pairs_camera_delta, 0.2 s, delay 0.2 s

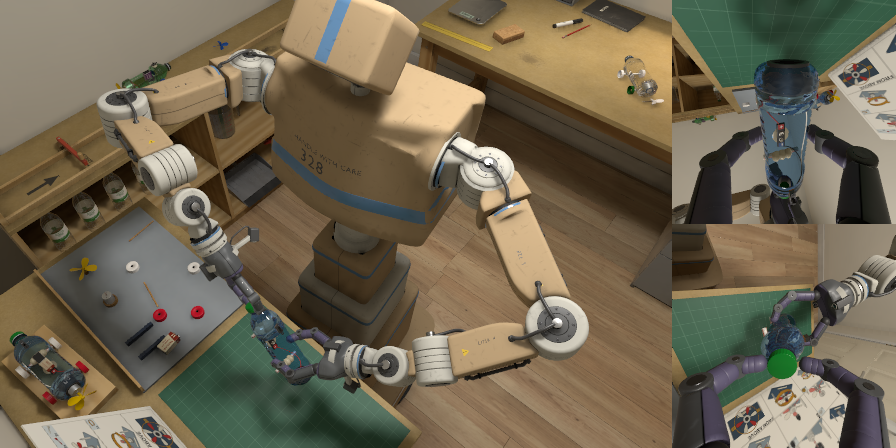R -151 163 963, 46 81 35, 47 11 -87, 32, tips 0 -26 130, 0 23 131. L -99 250 1003, -86 1 51, -40 59 -70, 44, tips 0 32 145, 0 -29 146. Base. Camera 1087, 0 -61 -79

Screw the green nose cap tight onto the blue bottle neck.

R: position x=-3 y=-4 z=-2 rotation rx=+0.0 ry=+0.1 rz=+0.0 grip=+6 thumb thumb_x=+0 thumb_y=-3 thumb_z=+0 index index_x=+0 index_y=+5 index_z=+0 | L: position x=+0 y=+0 z=+0 rotation rx=-0.1 ry=-0.1 rz=+0.0 grip=-14 thumb thumb_x=+0 thumb_y=-16 thumb_z=-5 index index_x=+0 index_y=+23 index_z=-7 | base forward=+0 left=+0 turn_left=+0.0
